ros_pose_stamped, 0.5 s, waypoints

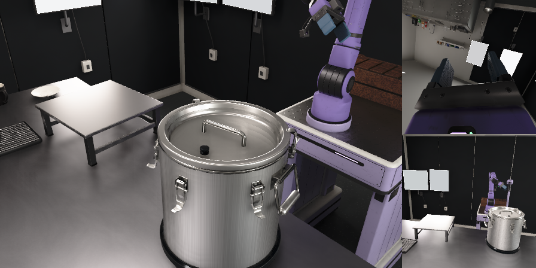R 594 96 551, 38 78 -49, -89 17 -42, 71. Camera 1640 680 850, -57 -65 -50, -75 66 0
pose: {position: {x: 0.5945, y: 0.0958, z: 0.5506}, orientation: {x: -0.627, y: 0.595, z: 0.153, w: 0.479}}
gripper: {position: 0.0712}

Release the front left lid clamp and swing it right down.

pose: {position: {x: 0.6939, y: 0.1301, z: 0.5203}, orientation: {x: -0.759, y: 0.571, z: 0.014, w: 0.314}}
gripper: {position: 0.0572}
